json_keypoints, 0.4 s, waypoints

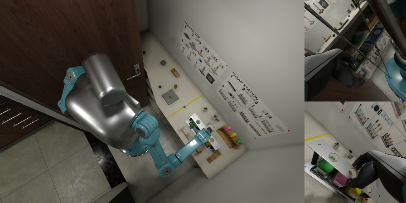R 306 -538 1003, 1 0 -100, 94 -35 1, 41, tips 15 20 124, 24 75 125, 6 75 125. L 144 173 795, 3 -3 -100, -76 65 -4, 45, tips 15 -17 124, 24 -76 125, 7 -77 125. Base. Camera -69 -372 2169, 26 22 -94, 60 -80 -2
{"right": {"points": [304.0, -538.1, 1123.0, 277.2, -527.7, 1002.6, 333.9, -549.0, 1003.4], "thumb": [14.7, 19.6, 124.3], "index": [23.5, 75.1, 125.0], "middle": [6.1, 75.2, 125.0]}, "left": {"points": [141.3, 176.0, 915.0, 119.9, 194.0, 793.9, 168.8, 151.8, 796.2], "thumb": [15.2, -17.0, 124.1], "index": [23.5, -76.4, 125.4], "middle": [6.6, -76.8, 125.1]}, "base": [0.0, 0.0, 0.000]}

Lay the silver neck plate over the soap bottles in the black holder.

{"right": {"points": [305.4, -537.7, 1122.5, 286.0, -530.2, 1002.1, 328.9, -546.3, 1002.9], "thumb": [16.0, 39.3, 119.7], "index": [22.6, 64.7, 123.3], "middle": [5.8, 64.8, 122.1]}, "left": {"points": [141.2, 176.0, 914.9, 119.6, 194.2, 793.8, 169.0, 151.6, 796.2], "thumb": [15.3, -16.9, 124.1], "index": [23.5, -77.1, 124.7]}, "base": [-0.1, -0.2, 0.000]}
